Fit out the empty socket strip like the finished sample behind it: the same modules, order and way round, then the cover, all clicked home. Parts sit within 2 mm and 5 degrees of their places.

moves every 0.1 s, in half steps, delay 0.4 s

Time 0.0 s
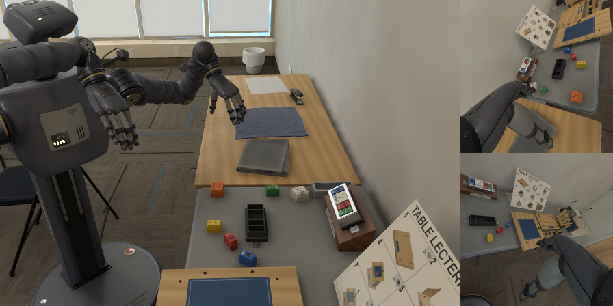C530 R427610462500600500571500429096t515488623i521606624m504606625r487607622l472604602e363560413 L487635543500600500429500571096t515512623i521394624m504394625r487393622l472396602e444640613

hold
R500498500 L500496500
R500490500e500490500 L500490500e500490500
R500480500e500478500 L500480500e498480501
R498470501e500468500 L500470500e498470501
R498462501e500462500 L498462501e500462500
R500452500e498458501 L498454501e504456499
R499448498e498458501 L500448500e508454498
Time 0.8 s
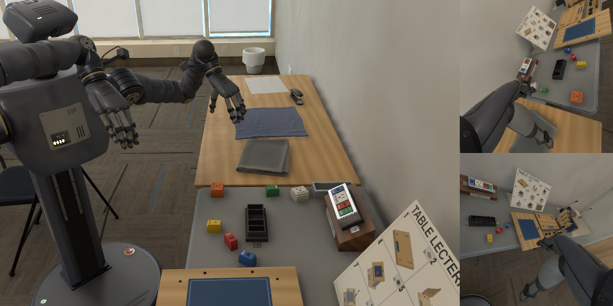C530 R427609462500600500571500429096t515488623i521606624m504606625r487607622l472604602e363559413 L487633543500600500429500571096t515512623i521394624m504394625r487393622l472396602e444640613

R499454498e498458501 L500454500e504456499
R500460500e500460500 L499460498e500460500
R500462500e500460500 L499462498e500460500
R500460500e500460500 L500458500e500460500
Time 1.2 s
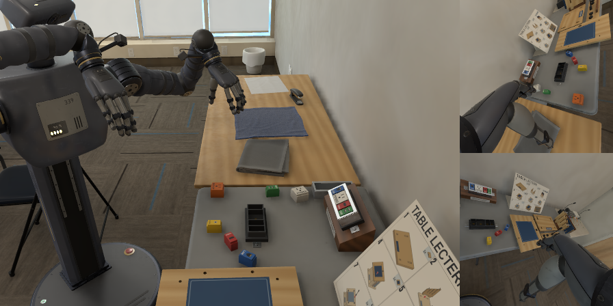C530 R427599462500600500571500429096t515488623i521606624m504606625r487607622l472604602e362551414 L487624544500600500429500571096t515512623i521394624m504394625r487393622l472396602e445632613

R500462500e500460500 L500460500e498460501
R500460500e500460500 L500460500e498460501
R498460501e500460500 L498462501e498462501
R498458501e500460500 L498460501e500460500
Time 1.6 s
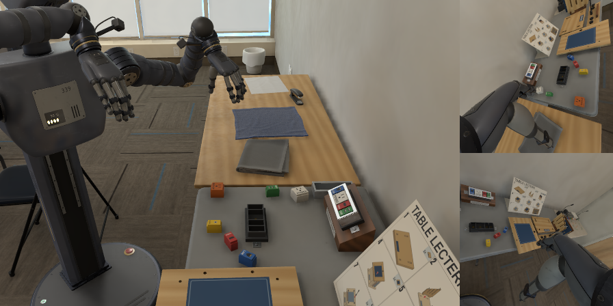C530 R427590462500600500571500429096t515488623i521606624m504606625r487607622l472604602e362542414 L487615543500600500429500571096t515512623i521394624m504394625r487393622l472396602e445622613

R500460500e500460500 L500460500e500460500
R500460500e500460500 L500458500e502460499
R500462500e500462500 L500462500e500462500
R500464500e500464500 L500464500e498462501
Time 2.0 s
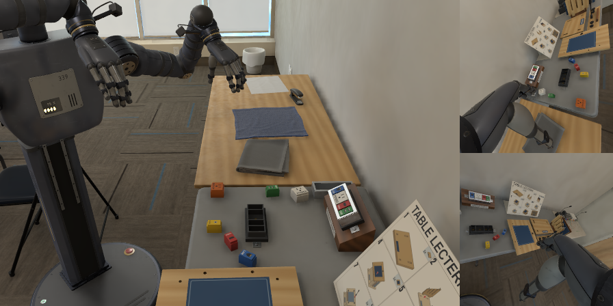C530 R427581462500600500571500429096t515488623i521606624m504606625r487607622l472604602e362533414 L487606544500600500429500571096t515512623i521394624m504394625r487393622l472396602e445613613

R500462500e500462500 L500462500e500462500
R500462500e500462500 L499460498e500462500
R499462498e499462498 L499462498e500462500
R499462498e499462498 L500462500e500462500
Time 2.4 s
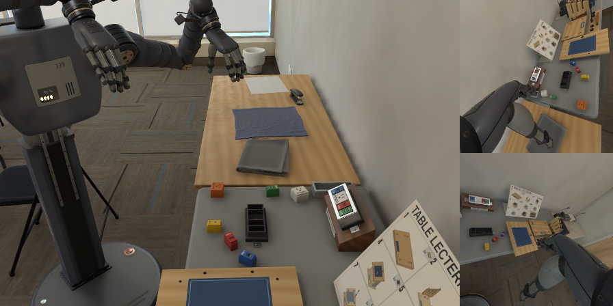C530 R427573462500600500571500429096t515488623i521606624m504606625r487607622l472604602e362525414 L487597544500600500429500571096t515512623i521394624m504394625r487393622l472396602e445605613

R500462500e500462500 L500462500e498462501
R498462501e500462500 L498462501e498462501
R498462501e500462500 L498462501e500462500
R500464500e502462499 L500464500e498464501
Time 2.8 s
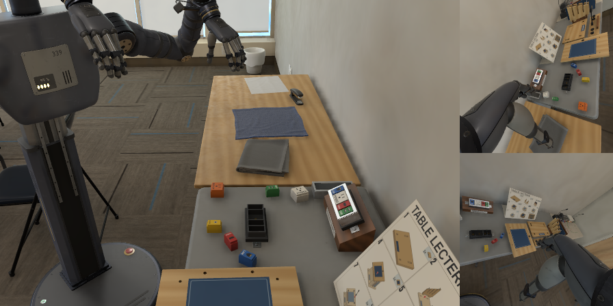C530 R427564462500600500571500429096t515488623i521606624m504606625r487607622l472604602e362516414 L487589543500600500429500571096t515512623i521394624m504394625r487393622l472396602e445596613

R500472500e504464499 L500472500e492468500
R500484500e503474497 L500482500e494478502
hold
hold
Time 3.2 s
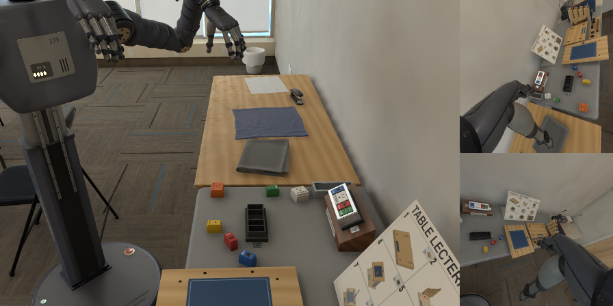C530 R427556462500600500571500429096t515488623i521606624m504606625r487607622l472604602e362508414 L487581544500600500429500571096t515512623i521394624m504394625r487393622l472396602e445588613

hold
hold
hold
hold
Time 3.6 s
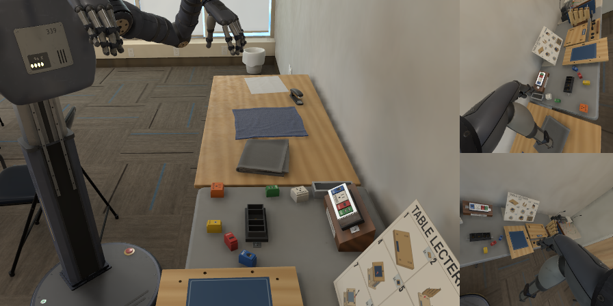C530 R427553462500600500571500429096t515488623i521606624m504606625r487607622l472604602e363503413 L487578544500600500429500571096t515512623i521394624m504394625r487393622l472396602e444583613

B507500502
B518500506
B531500511
B543501515
B553501518
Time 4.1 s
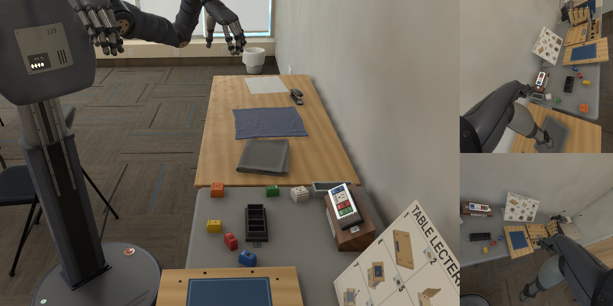C530 R427553462500600500571500430096t515488623i521606624m504606625r487607622l472604602e363503413 L487577544500600500429500571096t515512623i521394624m504394625r487393622l472396602e445583613

R507502494 B559501519
B562501520
B562501521
B560501521
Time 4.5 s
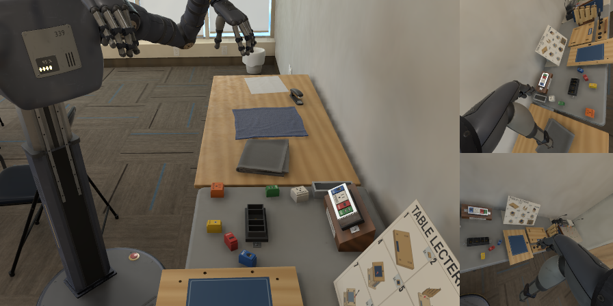C530 R439553455500600500573500432096t515488623i521606624m504606625r487607622l472604602e375503405 L497577538500600500427500568096t515512623i521394624m504394625r487393622l472396602e450583607

B556501519
B548501516
B538501512
B526500508
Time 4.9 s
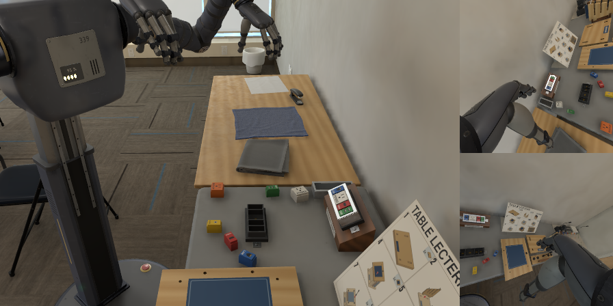C530 R463553441500600500577500437096t515488623i521606624m504606625r487607622l472604602e401503388 L516578528500600500423500563096t515512623i521394624m504394625r487393622l472396602e464583595

B514500504
hold
hold
hold
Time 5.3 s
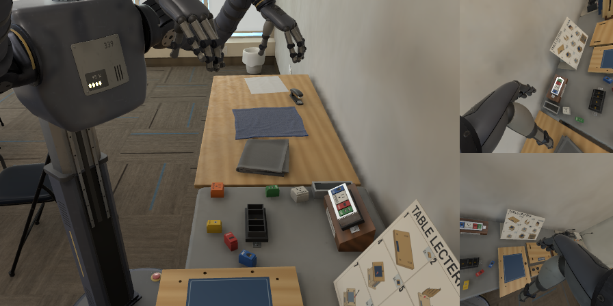C530 R482553433499600500580501440096t515488623i521606624m504606625r487607622l472604602e423503376 L530578522500600500420500560096t515512623i521394624m504394625r487393622l472396602e475583586

hold
hold
hold
hold
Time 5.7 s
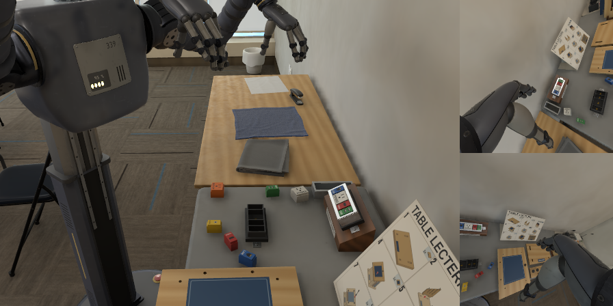C530 R482553433500600500581500441096t515488623i521606624m504606625r487607622l472604602e427503374 L530577522500600500419500559096t515512623i521394624m504394625r487393622l472396602e477583584

hold
hold
Lr500502501
Li501500500m501500500r500525500l501510505
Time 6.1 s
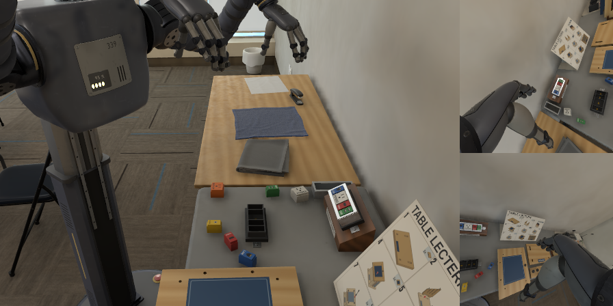C530 R483553432500600500581500441096t515488623i521606624m504606625r487607622l472604602e427503374 L531578522500600500419500559096t515512623i521394624m504394625r487393622l472396602e477583584

Li502500500m502500500r501555484l504540505
Lr502560458l507562484
Li502500500r502539446l506553457
Ll503526456
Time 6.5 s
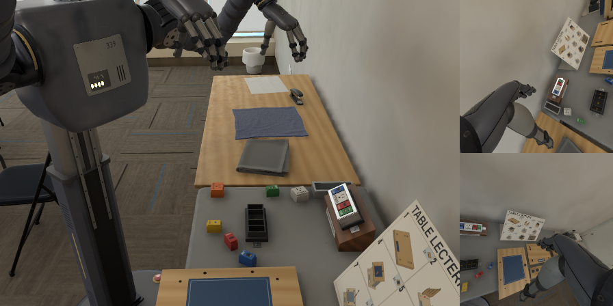C530 R483553433500600500581500441096t515488623i521606624m504606625r487607622l472604602e427503374 L530577522500600500419500559096t515512623i521394624m504394625r487395622l472396602e477583584

Ll500503472
Lr501500496l500500492
Ll501500498
L500506502500498500500r500500499l501500498
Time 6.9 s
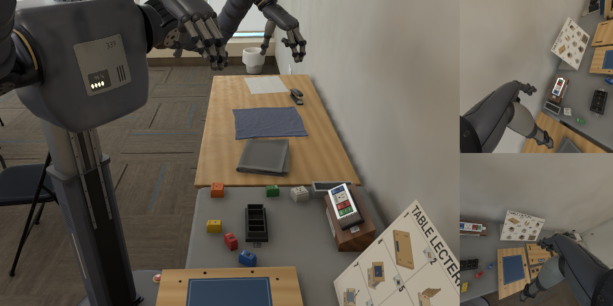C530 R483553433500600500581500441096t515488623i521606624m504606625r487607622l472604602e427503374 L530577522500600500419500559096t515512623i523395624m506394625r489460576l479462578e477583584

L504520503500494502500
L509540507502490502500e485524494
L513560510502484504500e477540491
L511580509502480504500e468550486
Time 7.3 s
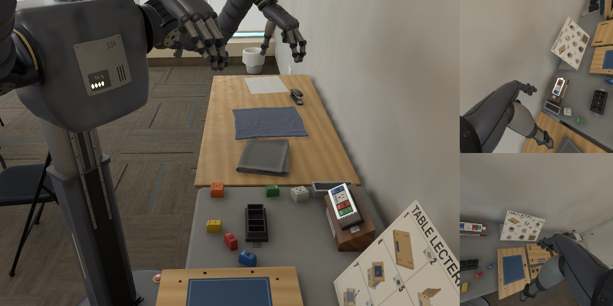C530 R483553432500600500581500441096t515488623i521606624m504606625r487607622l472604602e427503374 L531578522500600500419500559096t515512623i524395624m506394625r490460567l479462562e477583584

L507594505504480503500e460556483
L502604500504480503500e455562476
L493612493504480503500e449568466
L483614480504482503500e446570459
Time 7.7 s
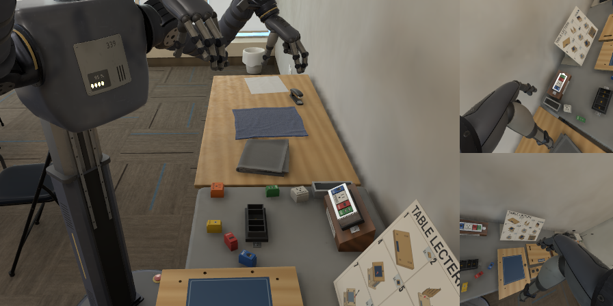C530 R483553433500600500581500441096t515488623i521606624m504606625r487607622l472604602e427503374 L533591524497600501413497549096t515512623i524395624m506394625r490460566l479461560e472591582

L478608467504484501500e445568453
L472598453502486498500e445566447
L466584442499490496500e444562443
L464568436499494496500e448552440
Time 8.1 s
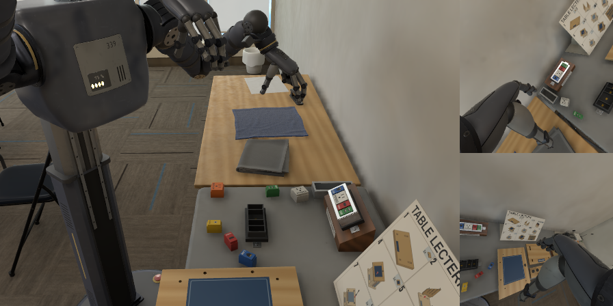C530 R483553433500600500581500441096t515488623i521606624m504606625r487607622l472604602e427503374 L532612523494600504408493537096t515512623i524395624m506394625r490460566l479461560e464601578

L463552434497496494500e452544442
L466536436497496494500e459536447
L472524441497498494500e468530452
L479514450495498495500e473520461
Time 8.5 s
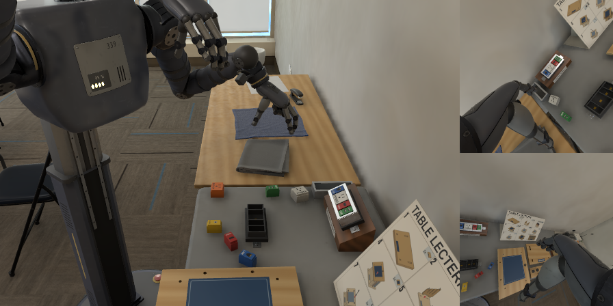C530 R483553433500600500581500441096t515488623i521606624m504606625r487607622l472604602e427503374 L525634510495600504404494528096t515512623i524395624m506394625r490460566l479461560e450619563

L483508466496498497500e480514472
L491504481498500498500e488508485
L497502492
hold
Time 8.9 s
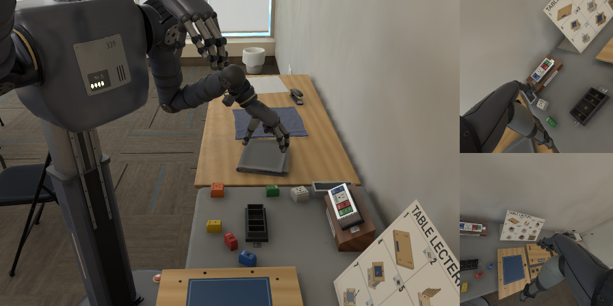C530 R483553432500600500581500441096t515488623i521606624m504606625r487607622l472604602e427503374 L519640498498600502404498527096t515512623i524395624m506394625r490460566l479461560e443624555

hold
L496508486500502500500t500492501i500511501m500508500
L492520469500504500500t500488501i500515501m500512500
L489532447500506500500t500488501i500513500m500512500
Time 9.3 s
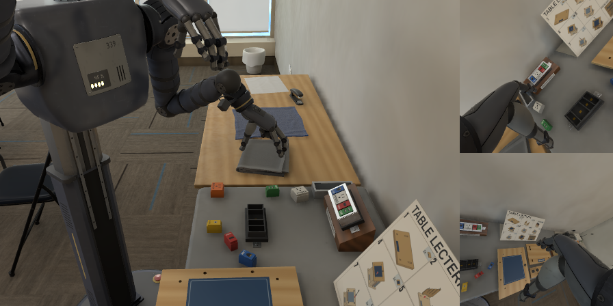C530 R483553432500600500581500441096t515488623i521606624m504606625r487607622l472604602e427503374 L517640495500600500404500526096t515512623i524395624m506394625r490460566l479461560e441626551

L487542431500508500500t500488500i500511500m500512500
L486548421500510498500t500488500i500505500m500512500
L483550417500510500500t500494500i500506500m500510500e511512472
L481548418500510500500t500495500i500504500m500505500e526510481
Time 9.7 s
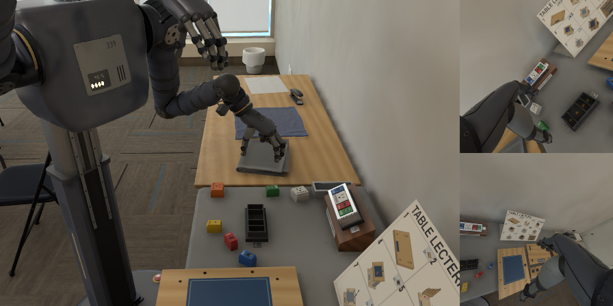C530 R483553433500600500581500441096t515488623i521606624m504606625r487607622l472604602e427503374 L516645488500600500404500529080t515501624i524409625m506405625r490460566l479461560e440628547

L484548419498512500500t500495500e523512475
L484550419498512500500t501481499i499508500m500507499r500500498l500500498e524512471
L483550417500510500500t500496500i500503500m500503500r501500500l500500499e526510468
L483548417500510498500t500503500i500499500m501500500r500500501e534508469
